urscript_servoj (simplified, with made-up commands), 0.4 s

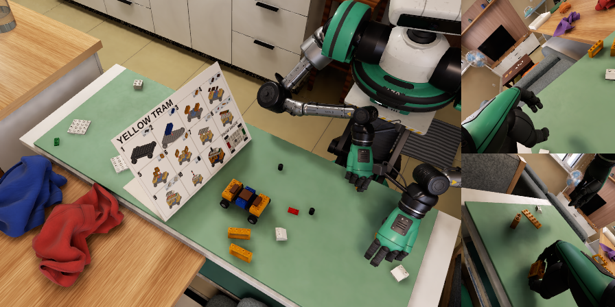R joints 44 30 -67 137 18 -93 52, 337 26 42, 0 0 -100, 88 48 0, 14, tips 15 27 124, 16 67 125, 6 44 64, -10 41 57, -22 40 52. L joints 97 48 -87 105 59 -71 59, 578 138 145, 0 -1 -100, -100 6 0, 39, tips 15 -20 125, 24 -74 126, 6 -74 126, -10 -40 66, -21 -39 59. Torso joints 217. Base. Camera 1104 48 1017, -52 -34 -78, -54 84 0
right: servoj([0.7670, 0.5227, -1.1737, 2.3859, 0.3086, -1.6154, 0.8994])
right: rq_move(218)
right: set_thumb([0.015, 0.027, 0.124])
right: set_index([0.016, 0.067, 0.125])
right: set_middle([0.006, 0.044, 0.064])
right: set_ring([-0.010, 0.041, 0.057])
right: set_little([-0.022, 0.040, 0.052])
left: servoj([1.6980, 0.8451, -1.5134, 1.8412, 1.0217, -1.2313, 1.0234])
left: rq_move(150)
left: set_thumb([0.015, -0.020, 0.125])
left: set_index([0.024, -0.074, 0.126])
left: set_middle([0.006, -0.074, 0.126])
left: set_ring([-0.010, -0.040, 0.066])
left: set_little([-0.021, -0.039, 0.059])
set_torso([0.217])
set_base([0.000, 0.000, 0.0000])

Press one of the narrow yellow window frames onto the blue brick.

right: servoj([0.7771, 0.5137, -1.1602, 2.3981, 0.3252, -1.6415, 0.8977])
right: rq_move(255)
right: set_thumb([0.017, 0.049, 0.117])
right: set_index([0.019, 0.045, 0.118])
right: set_middle([0.006, 0.045, 0.063])
right: set_ring([-0.010, 0.042, 0.056])
right: set_little([-0.021, 0.041, 0.052])
left: rq_move(151)
left: set_thumb([0.015, -0.020, 0.124])
left: set_index([0.024, -0.074, 0.125])
left: set_middle([0.006, -0.074, 0.125])
left: set_little([-0.021, -0.039, 0.060])
set_base([0.000, 0.000, 0.0002])
